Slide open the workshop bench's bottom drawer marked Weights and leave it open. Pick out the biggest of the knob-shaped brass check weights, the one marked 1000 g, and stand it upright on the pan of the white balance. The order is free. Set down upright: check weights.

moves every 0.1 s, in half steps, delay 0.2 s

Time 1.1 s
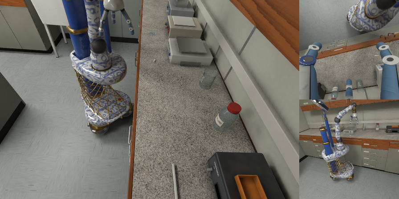C549 R466592437500600501570500571142t500418647i571541647m429541647e427569496

hold
R499512494501502497500t500506500i495497500m505497500
R497530484502504495500t500512500i490494500m510494500
R496554471503508492500t500511500i490494500m510494500
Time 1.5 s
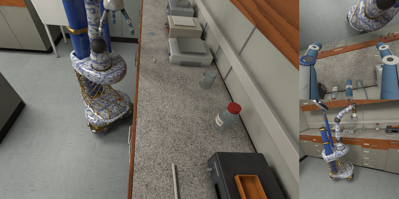C549 R466593437500600501571499571142t500420647i570540647m430540647e427569496

R495576460502510490500t500509499i491495499m509495499
R493590455503512488500t500506500i491495500m509495500
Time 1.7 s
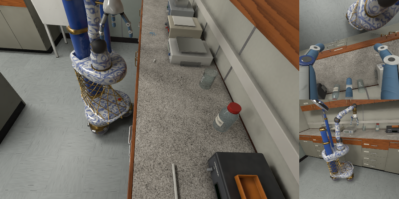C549 R466598434503600502573496569126t500429647i562535647m438535647e426569497

R491596451503512488500t500505500i490495500m510495500
R492598449503514488500t500506500i490494500m510494500
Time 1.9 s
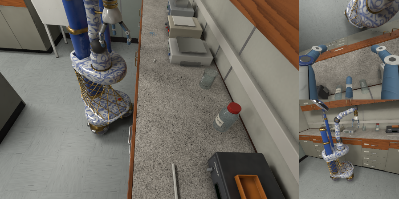C549 R466608430507600504575492565116t500433647i557533647m443533647e425569497

R493596450503514488500t500507500i490494500m510494500
R493596450504514485500t500508500i490494500m510494500
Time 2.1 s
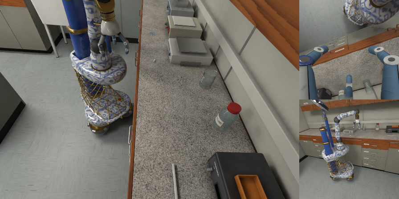C549 R465618424512599505578488561104t500436647i550529647m450529647e425569496

R495596450502512486500t500508500i490494500m510494500
R497598449502512486500t500508500i490494500m510494500
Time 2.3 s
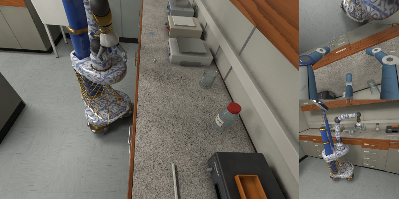C549 R464628419517598506580482557092t500441647i545526647m455526647e426570493

R498598451503514488500t500508500i490494500m510494500
R498598451503514488500t500508500i489494500m511494500
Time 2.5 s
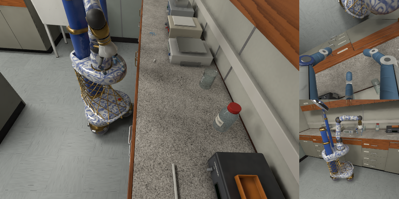C549 R464639414522597507582478553080t500446647i539522647m461522647e428570489

R498598451502514486500t500510500i489494500m511494500
R498598451502514486500t500512500i495497500m505497500
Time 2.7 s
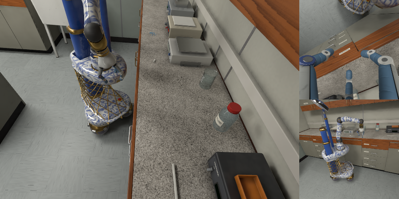C549 R464649409527596507583473549067t500451647i533519647m467519647e430572483

R500596450502512486500t500512500i496497500m504497500
R502598451503512488500t500512500
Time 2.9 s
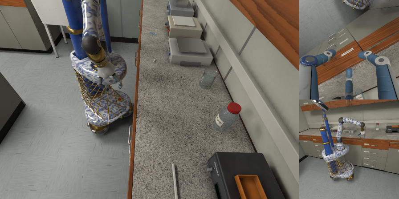C549 R464660404532594507584468544054t500458647i527516647m473516647e431574476

R502598451503514488500t500503499i493496498m507496498
R502598451502514486500t500512496i482490492m518490492
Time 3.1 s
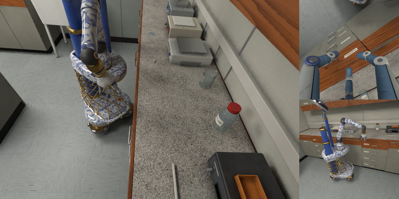C549 R464670399537593507584463540047t500466647i526515647m474515647e433577468

R502600451502514486500t500502500i499500500m501500500
R504600450502514486500t500509498i493496497m507496497
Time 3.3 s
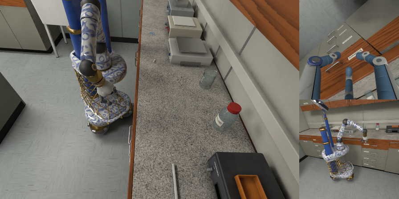C549 R464683393543590507584457533028t500472645i516509643m484509643e434581460

R507598451502514486500t500498502i510506504m490506504
R507598451502514486500m493504502
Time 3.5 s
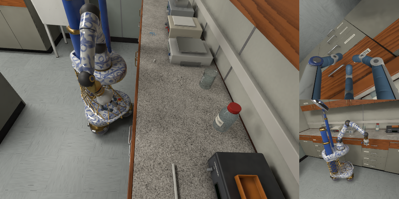C549 R465693388548588506583453528028t500474645i517510644m483510644e434587452

R507598453502514486500
R509600452504514485500i503502501
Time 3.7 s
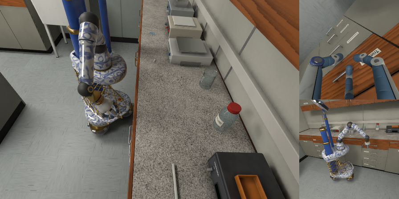C549 R465701384551586505583449525036t500472646i522513646m478513646e433594443

R509600452504514485500
R509600452502514486500e488592440
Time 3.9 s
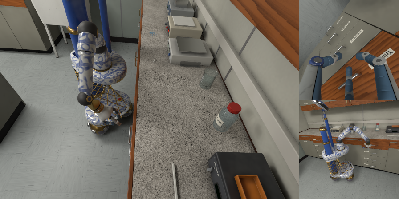C549 R466712379556583504581445520041t500471647i525514647m476514646e431603436

R511598451502514486500
R511598451503514488500
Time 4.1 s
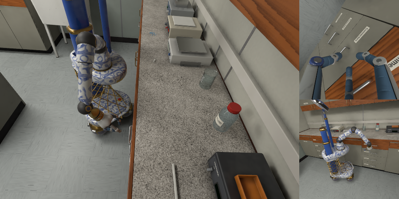C549 R467722374560580503579440515041t500471647i525515647m475514646e430612429

R511600451502514486500
R513594455502512486500
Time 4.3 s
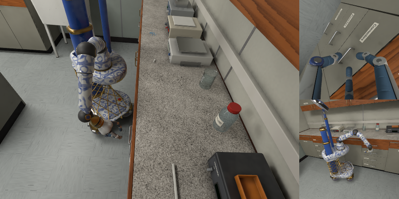C549 R468732369563577501577437510041t500471647i525515647m475514646e429623424

R509582461501512488500
R508564470500510491500
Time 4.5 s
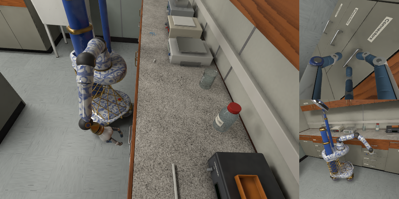C549 R469743365567574500574433506041t500471647i525515647m475514646e427636420

R505544478499508494500
R504524485
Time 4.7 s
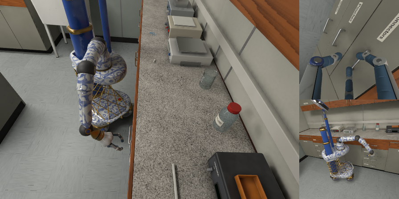C549 R470750361569572498572431502042t500471647i525515647m475514646e426645418

R502508495499502498500
hold
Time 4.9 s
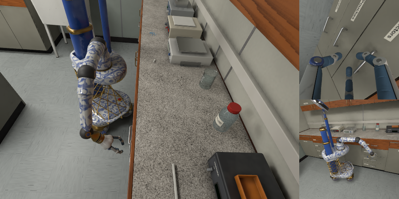C549 R471753360570571497571430501042t500471647i525515647m475514646e425649418

hold
R502500499
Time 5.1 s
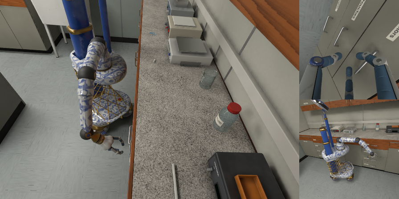C549 R471753360571571497571429501042t500471647i525515647m475514646e425649418

R502502499
R500508500e506510499
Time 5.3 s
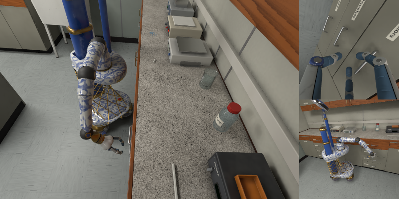C549 R471753360571571497571429501042t500471647i525515647m475514646e425649418

R500516500e502518499
R500526500e500526500
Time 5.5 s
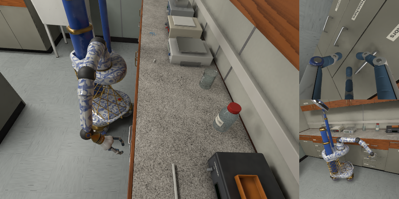C549 R471754360571571497571429501042t500471647i525515647m475514646e426650418

R500534500e500534500
R500544500e500544500
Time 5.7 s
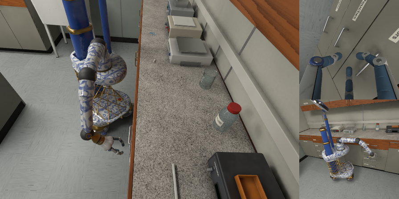C549 R471756360571571497571429501042t500471647i525515647m475514646e425653418

R500550500e500552500
R500552500e500552500
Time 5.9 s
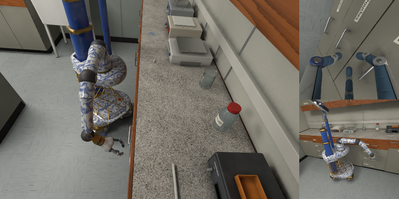C549 R471761360571571497571429501042t500471647i525515647m475514646e426657418

R500548500e500550500
R500546500e500548500
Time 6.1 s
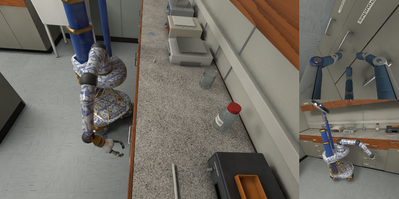C549 R471768360571571497571429501042t500471647i525515647m475514646e426663418

R500544500e500546500
R500548500e501546502
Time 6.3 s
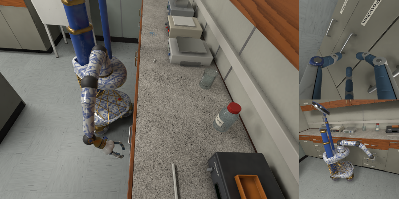C549 R471772360571571497571429501042t500471647i525515647m475514646e426668418

R500548500e500548500
R500542500e500544500
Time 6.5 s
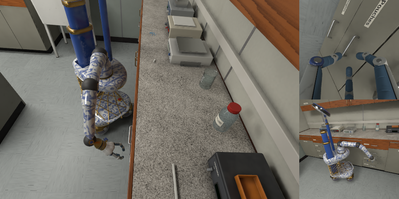C549 R471777360571571497571429501042t500471647i525515647m475514646e426673418

R498542501e500542500
R500544500e500544500
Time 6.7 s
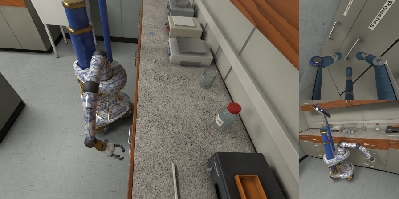C549 R471782359571571497571429501042t500471647i525515647m475514646e426678418

R500540500e500540500
R500532500e500534500
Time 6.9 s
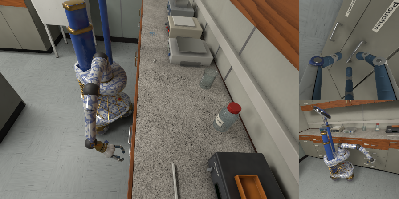C549 R471787359571571497571429501042t500471647i525515647m475514646e426683418

R500536500e499536503
R500546500e500546500
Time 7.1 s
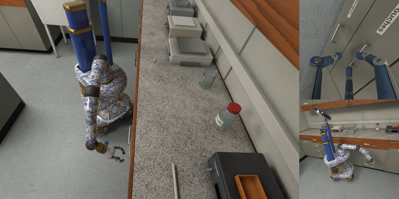C549 R471790359571571497571429501042t500471647i525515647m475514646e426686418

R500546500e500546500
R500540500e501538502
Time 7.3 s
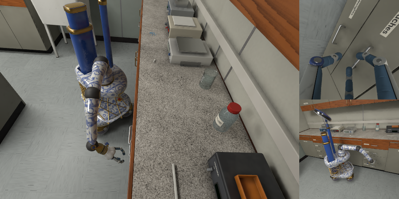C549 R471795359571571497571429501042t500471647i525515647m475514646e426691418

R500538500e499538503
R500542500e498542501
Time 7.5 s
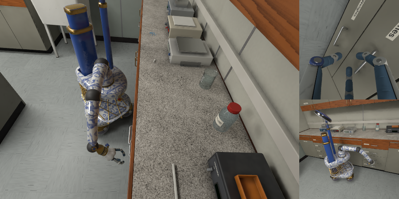C549 R471799359571571496571429501042t500471647i525515647m475514646e426695418

R500544500e500546500
R500546500e501544502
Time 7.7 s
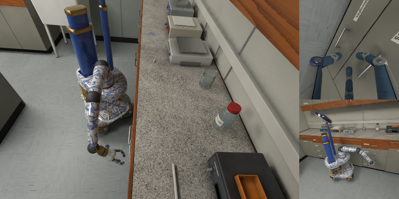C549 R471805359571571497571429501042t500471647i525515647m475514646e425700418

R500544500e501542502
R500542500e502544499
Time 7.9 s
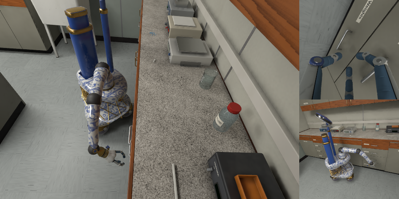C549 R471809360571571497571429501042t500471647i525515647m475514646e426705418

R500540500e500542500
R500538500e498538501
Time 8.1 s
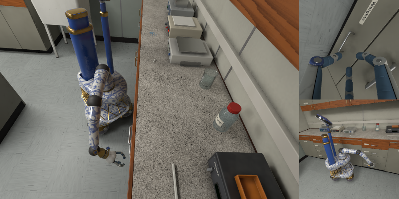C549 R471813359571571497571429501042t500471647i525515647m475514646e426709418

R500530500e498530501
R500520500e500522500
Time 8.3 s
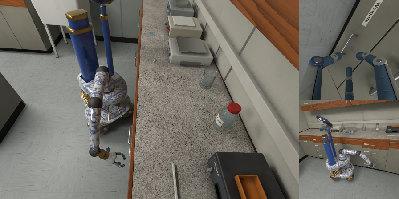C549 R471817360571571497571429501042t500471647i525515647m475514646e426714418

R500510500
hold
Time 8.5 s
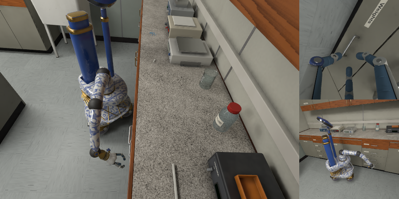C549 R471820359571571496571429501042t500471647i525515647m475514646e425716418

hold
R516518502
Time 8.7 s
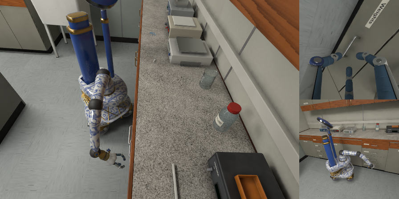C549 R471820359571571496571429501042t500471647i525515647m475514646e426716418

R535534500
R554552498
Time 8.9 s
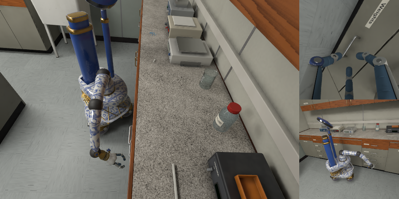C549 R472821360571571497571429501042t500471647i525515647m475514646e426718418

R561558499
R557554501
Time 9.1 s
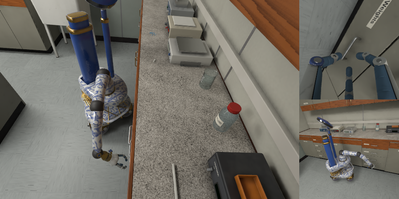C549 R477826359571571497571429501042t500471647i525515647m475514646e429723418

R546542499
R532532499
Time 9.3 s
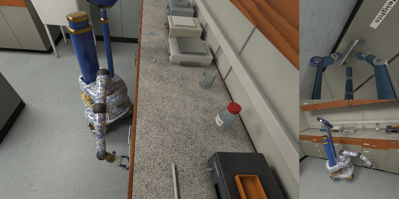C549 R484832360571571497571429501042t500471647i525515647m475514646e432730419

R524524500t500503500i497498500m502499500
R513514499t500505500i495497500m504498500
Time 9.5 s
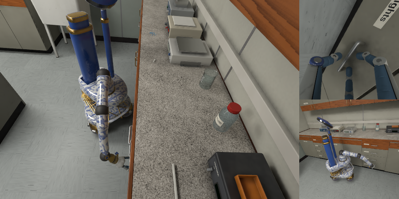C549 R487836359571571497571429501042t500471647i525515647m475514646e434735420

R504506498t500505500
Rt500505500i495497500m504498500
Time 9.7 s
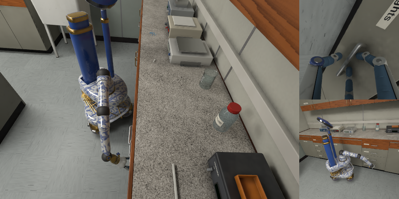C549 R489838359571571497571429501037t500474647i523513647m477514646e435737420

Rt500505500i495497500m504498500
Rt500505500i495497500
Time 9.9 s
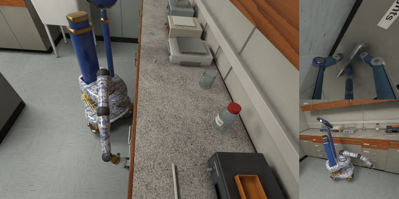C549 R489838359571571497571429501031t500477647i520512647m479512646e435738421

Rt500505500i495497500m504498500
Rt500505500i495497500m504498500
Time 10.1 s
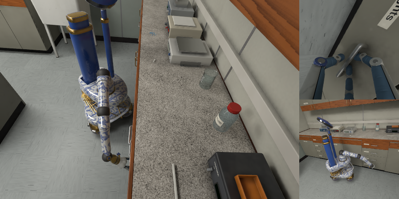C549 R489838359571571496571429501024t500481647i516509647m481511646e435738421

Rt500505500i495497500m504498500
Rt500505500i495497500m504498500
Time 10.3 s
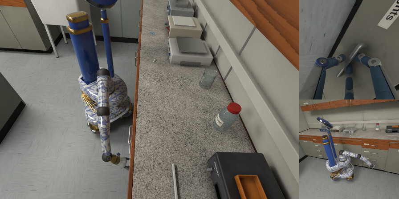C549 R489838359571571496571429501019t500483647i514508647m483510646e435738421

Rt500505500i495497500m504498500
Rt500505500i495497499m504497500
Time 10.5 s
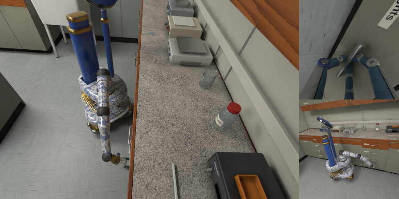C549 R489838359571571496571429501014t500486647i512507647m485509646e435738421

Rt500503500i495497499m504497500
Rt500500499i495497499m504497500
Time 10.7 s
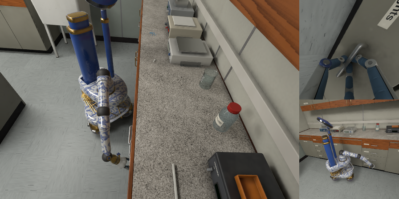C549 R489838359571571496571429501008t500488647i509505647m487508646e435738421

Rt500499499i496498500m504498500
R496498500m504498500
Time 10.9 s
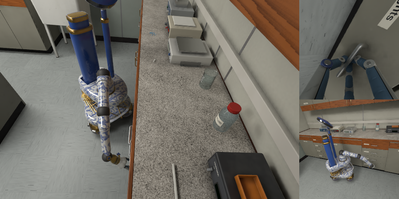C549 R489838359571571496571429501004t500489647i506503646m490506647e435738421

R478500501m505497500
R456500500498502501500m505497500
